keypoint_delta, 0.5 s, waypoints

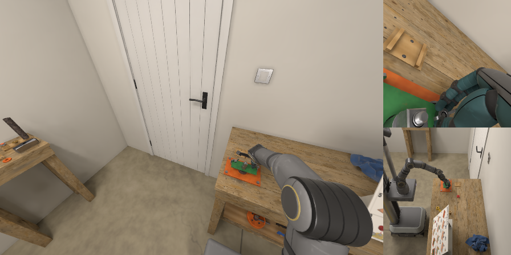R 339 587 437, 0 100 -1, 71 1 70, 7, tips 9 28 103, 19 44 103, 6 52 104. Base. Camera 642, 0 60 80, 100 0 0

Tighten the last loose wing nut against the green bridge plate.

R504499502501501515501501484t509522492i500497500m498488495 B500500500
